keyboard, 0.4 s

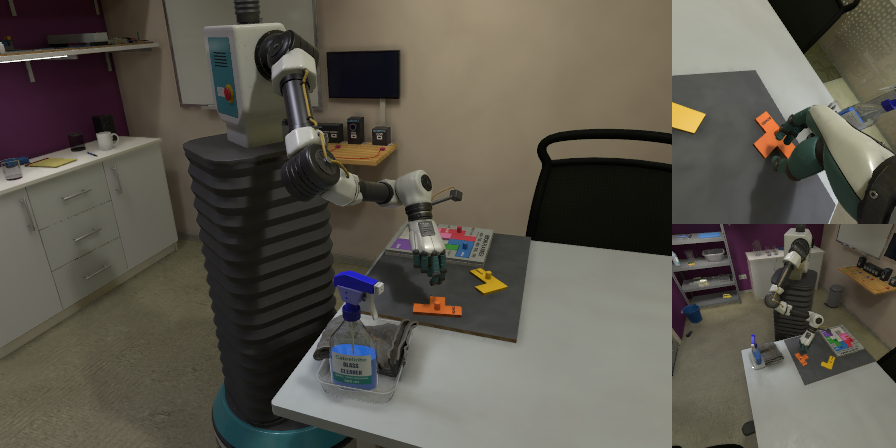R 206 585 1048, 1 100 0, 14 0 -99, 25, tips 15 27 124, 24 66 126, 7 67 125, -10 41 66, -21 39 60. Base. Camera 664, -2 38 92, 100 5 0

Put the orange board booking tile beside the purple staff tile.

> f10 s37 e15
